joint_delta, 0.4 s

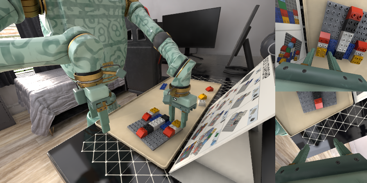R joints 55 44 -71 110 97 -110 13, 401 -199 136, -1 0 -100, 99 -10 -1, 80. L joints 54 4 -64 55 75 -98 -21, 511 55 44, 0 0 -100, -100 10 0, 42. Torso joints 388. Base. Camera 730 -321 372, -69 59 -42, 67 74 -7

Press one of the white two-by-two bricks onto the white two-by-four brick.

R500499500499500500500500 L495559518589536443570500 B500500500
